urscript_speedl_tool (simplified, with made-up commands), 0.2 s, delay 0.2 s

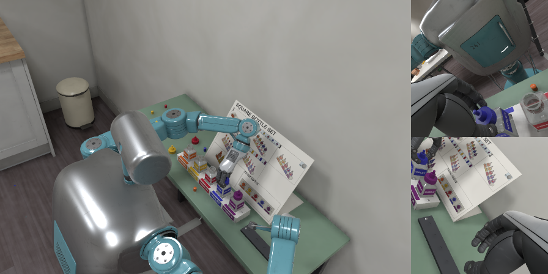R 288 939 601, 0 100 0, 52 1 86, 25, tips 15 27 124, 24 67 125, 6 66 125. L 134 982 876, 1 100 0, 57 0 82, 29, tips 19 -25 124, 24 -70 126, 5 -68 126. Base. Camera 1092, 4 66 75, 100 -6 0

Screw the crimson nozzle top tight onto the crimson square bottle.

right: speedl(in_tool([0.000, 0.000, 0.000, 0.00, 0.00, 0.00]), a=5)
right: rq_move(188)
right: set_thumb([0.000, 0.000, 0.000])
right: set_index([0.000, 0.000, 0.000])
right: set_middle([0.000, 0.000, 0.000])
left: speedl(in_tool([0.093, 0.022, -0.120, -0.01, 0.00, -0.65]), a=5)
left: rq_move(136)
left: set_thumb([-0.003, 0.008, 0.000])
left: set_index([0.000, -0.005, 0.000])
left: set_middle([0.002, -0.010, 0.000])
set_base([0.000, 0.000, 0.00])
